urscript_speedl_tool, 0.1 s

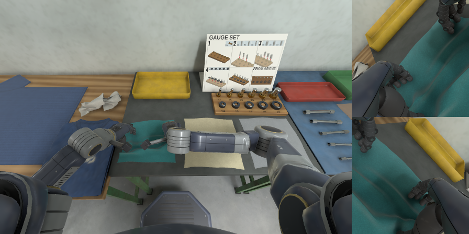R -33 569 282, 0 100 0, -24 0 97, 71, tips 15 5 124, 21 88 125, 4 95 125, -12 87 122, -27 86 110. L -214 568 274, 0 100 0, -24 0 -97, 69, tips 15 -6 125, 21 -88 126, 4 -90 125, -12 -89 121, -28 -91 109. Base. Head 0 54. Camera 583, 0 81 58, 100 0 0

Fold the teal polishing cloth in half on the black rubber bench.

speedl(in_tool([0.000, 0.000, 0.000, 0.00, 0.00, 0.00]), a=5) # right
rq_move(55) # right
set_thumb([0.000, 0.000, 0.000]) # right
set_index([0.000, 0.010, -0.001]) # right
set_middle([0.000, 0.000, 0.000]) # right
set_ring([0.000, 0.014, 0.001]) # right
set_little([0.000, 0.000, 0.000]) # right
speedl(in_tool([0.000, 0.000, 0.000, 0.00, 0.00, 0.00]), a=5) # left
rq_move(211) # left
set_thumb([0.003, -0.011, -0.011]) # left
set_index([0.000, 0.018, -0.004]) # left
set_middle([0.000, 0.023, 0.001]) # left
set_ring([0.000, 0.032, 0.000]) # left
set_little([0.005, 0.025, 0.000]) # left
set_base([0.000, 0.000, 0.00])
set_head([0.00, 0.00])
